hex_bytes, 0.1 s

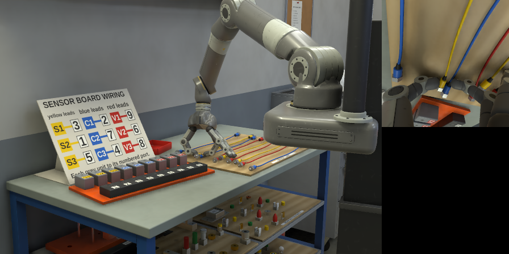R 40 492 1856, -5 97 -25, 95 -2 -30, 22, tips 0 -24 157, 30 125 157, 0 21 158, -30 125 157. Base. Camera 506, 0 20 98, 100 -1 0

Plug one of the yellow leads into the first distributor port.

800800800800800800E468008207F98008008008007DF7FA800800800800800800
